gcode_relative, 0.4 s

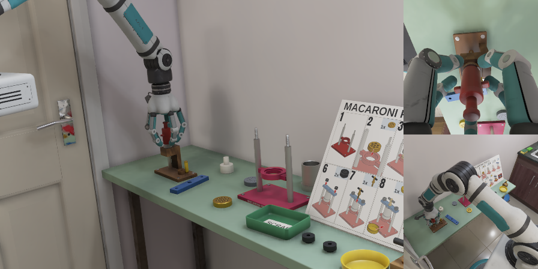R 663 20 113, 0 0 -100, 33 -95 0, 44, tips 0 -30 146, 29 -9 146, 17 24 146, -18 24 147, -29 -9 147. Camera -461 -1169 542, 71 66 -25, 66 -75 -9

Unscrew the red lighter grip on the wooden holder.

G91 G1 X0.1 Y-0.4 Z-0.1 A-0.1 B0.1 C-45.7 S41.8
M100 (thumb) 0.0 1.9 0.0
M100 (index) -1.9 0.5 0.0
M100 (middle) -0.7 -1.4 -0.1
M100 (ring) 2.7 -3.3 0.1
M100 (little) 3.3 0.5 0.0
